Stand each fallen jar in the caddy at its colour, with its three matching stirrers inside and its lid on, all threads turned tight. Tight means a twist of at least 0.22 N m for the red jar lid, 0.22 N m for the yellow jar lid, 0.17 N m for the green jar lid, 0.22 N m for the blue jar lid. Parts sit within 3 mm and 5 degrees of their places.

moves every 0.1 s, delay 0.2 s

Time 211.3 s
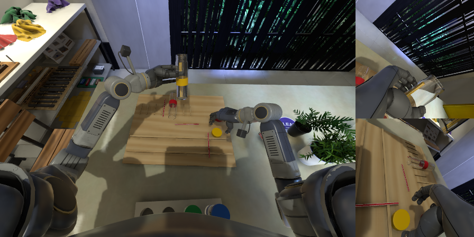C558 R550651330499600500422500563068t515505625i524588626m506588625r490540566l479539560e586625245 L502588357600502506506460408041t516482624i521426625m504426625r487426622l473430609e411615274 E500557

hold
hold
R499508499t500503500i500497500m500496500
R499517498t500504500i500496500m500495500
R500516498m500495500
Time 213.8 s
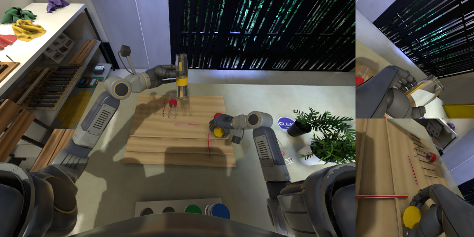C557 R550660330501600499422501563043t515512624i524569625m506572624r490540563l479539557e583627243 L502588357600501506506460408041t515482624i521426625m504426625r487426622l473430609e412615274 E500557

R502444508501481501500t503536490i498482495m500483494r500500497l500500498 L509499498
R503450512500476500500t503540488i497481494m500481493l500500498 L508499499
R502459513500473500500r500501497l500501498 L508500499
R502463514500472500500l500501498 L507500499
R503463514500472500500 L507499499
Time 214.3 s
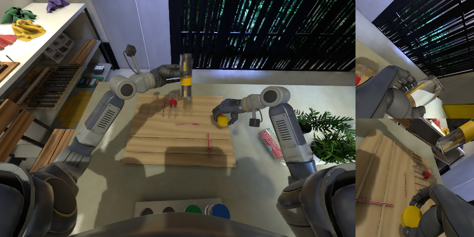C558 R551632335501600500406501535042t515514624i525569625m506573625r491540559l479540553e602610266 L506587357600501506506460408041t515482624i521426625m504426625r487426622l473431609e414615276 E500557

R503463513500472501500 L506499499
R503464513500472501500r499501499l500501499e501459541 L505499499
R502466512500474500500e501454537 L506499499500499499500
R502470511500477499500e500453531 L505499499
R501475508500481500500r500502499e498459525 L504499498
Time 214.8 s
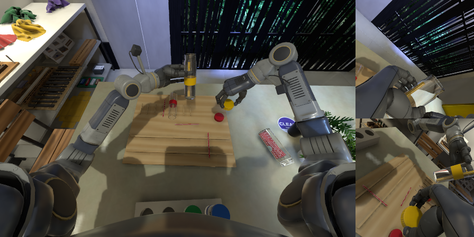C558 R553612343500600500402500482042t515514624i524569625m506573625r490541557l479541551e605588288 L510587357600501506506460408041t515482624i521426625m504426625r487426622l473431609e416615278 E500557

R501480506500485500500e497468517 L504499498
R501489503500492500500e497482510
Rt502532492i497484496m500485495
Rt502529494i498486497m500487496 L500499499
hold
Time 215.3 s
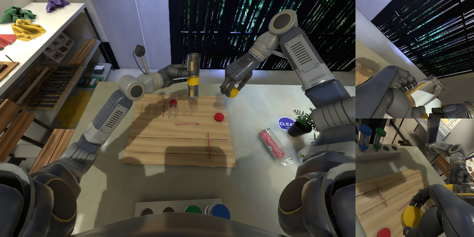C558 R554602347500600500410500456042t515514624i524569625m506573625r490543556l478541551e604574295 L513587357600501507507460408041t515482624i521426625m504426625r487426622l473431609e417615278 E500557

Ri498486496
hold
hold
R499500498
hold
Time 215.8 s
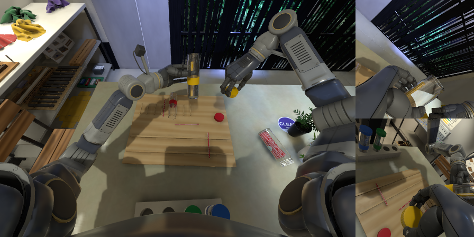C558 R554602347500600500410500456043t515513624i524569625m506573625r490543556l478541551e604574295 L513587357600501507507460408041t515482624i521426625m504426625r487426622l473431609e417615278 E500557

R500500499
hold
hold
B498501500
B492502500
B483504499
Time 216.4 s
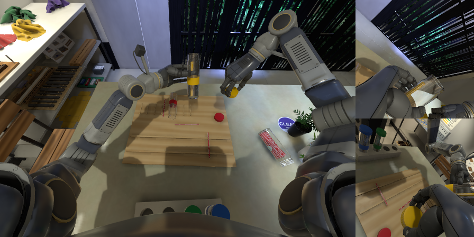C558 R554602347500600500410500456043t515513624i524569625m506573625r490543556l478541551e604574295 L513587357600501507507460408041t515482624i521426625m504426625r487426622l473431609e417615278 E500557

B473506499
L498497495501500500500 B465508499
L498498496 B458510498
B451512498
Lt499462487m501511497r500507498l501501500 B445514498
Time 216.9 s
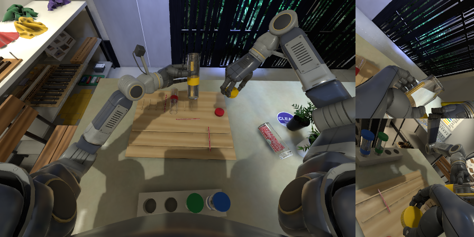C558 R554602346500600500410500456043t515513624i524569625m506573625r490543556l478541551e604574292 L512587357600501507507461408041t515482624i521426625m504426625r487426622l473431609e416615275 E500557

B441515497
B438515497
B435516497
B434516497
B434516497
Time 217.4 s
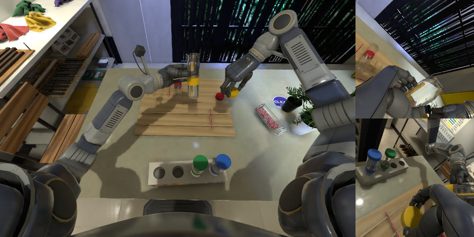C558 R554602346500600500410500456043t515513624i524569625m506573625r490543556l478541551e603574291 L513587357600501507507461408041t514482624i521426625m504426626r487426621l474430609e416615274 E500557

B436515498
B439515498
B443514498
Lt501462488r501506499 B448513498
B454511498
